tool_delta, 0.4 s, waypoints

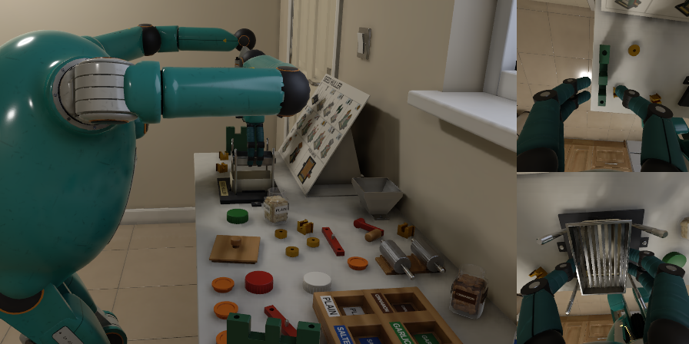R -7 366 1233, 0 100 -1, 13 -1 -99, 65, tips 0 -43 145, 12 39 146, -12 39 146. L -42 331 1582, 0 100 0, 18 0 -98, 35, tips 0 27 146, 12 -25 147, -12 -26 147. Base. Camera 1284, 1 32 95, 100 -2 0

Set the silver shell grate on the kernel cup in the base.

R500499523500500500485t500534492i500472494m500472494 L500499499501500500501t500500500i500500500m500500500 B499500500
